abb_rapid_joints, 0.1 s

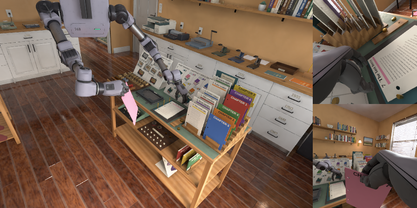R joints 48 -17 52 65 -88 -45, 565 136 355, -41 63 -66, 36 78 52, 0, tips 15 41 123, 21 53 125, 5 50 125, -12 43 56, -28 41 50. L joints -18 45 71 39 -23 17, 320 651 51, -1 1 -100, -92 -40 1, 53, tips 15 -13 124, 24 -81 126, 5 -80 125, -11 -40 66, -27 -37 60. Torso joints 628. Base. Camera 1421 -39 867, -76 33 -56, 34 94 8
T_ROB_R: MoveAbsJ [48.0,-17.3,51.5,65.4,-88.2,-44.5], vmax, fine, tool0;
T_ROB_R: g_MoveTo 0.0;
T_ROB_R: Set_thumb [14.8,41.0,123.3];
T_ROB_R: Set_index [20.9,52.6,124.9];
T_ROB_R: Set_middle [5.0,50.3,124.8];
T_ROB_R: Set_ring [-11.8,42.6,56.0];
T_ROB_R: Set_little [-27.8,40.6,50.5];
T_ROB_L: MoveAbsJ [-18.3,45.3,70.5,39.5,-22.9,17.0], vmax, fine, tool0;
T_ROB_L: g_MoveTo 52.8;
T_ROB_L: Set_thumb [15.3,-12.7,124.2];
T_ROB_L: Set_index [23.5,-80.6,125.7];
T_ROB_L: Set_middle [5.0,-80.3,125.0];
T_ROB_L: Set_ring [-11.3,-40.0,66.2];
T_ROB_L: Set_little [-27.0,-37.5,59.5];
Set_torso [627.8];
Set_base [0.0,0.0,0.0];

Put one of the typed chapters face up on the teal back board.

T_ROB_R: Set_thumb [19.9,73.9,104.9];
T_ROB_R: Set_index [19.9,35.1,115.9];
T_ROB_R: Set_middle [5.0,31.5,112.1];
T_ROB_R: Set_ring [-11.6,42.7,55.9];
T_ROB_R: Set_little [-27.6,40.7,50.4];
T_ROB_L: MoveAbsJ [-18.4,45.0,70.0,38.8,-21.8,18.6], vmax, fine, tool0;
T_ROB_L: g_MoveTo 52.6;
T_ROB_L: Set_thumb [14.9,-12.9,124.2];
T_ROB_L: Set_index [23.6,-80.6,125.7];
T_ROB_L: Set_ring [-11.5,-40.2,65.8];
T_ROB_L: Set_little [-27.3,-37.6,59.1];
